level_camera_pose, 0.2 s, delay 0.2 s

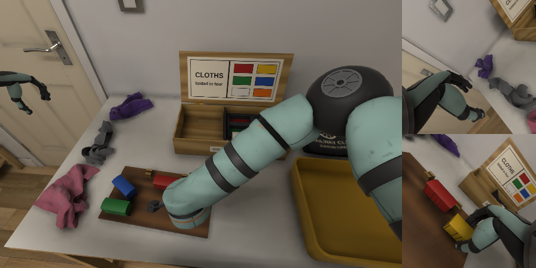R -26 512 241, 0 100 -1, 16 1 99, 42, tips 13 12 105, 18 67 105, 3 67 106. L -464 321 422, 0 100 -1, -16 -1 -99, 50, tips 13 -8 105, 18 -70 106, 4 -70 105. Base. Head 5 38. Camera 563, -1 73 68, 100 1 0
R494628310500600499516501599042t500500500i500500500m500500500 L384580356500600499484499401050t500500500i500500500m500500500 B500500500 E500500

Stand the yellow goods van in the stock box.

R494628310500600499516501599031t500506500i500495500m500494500 Lt500499500
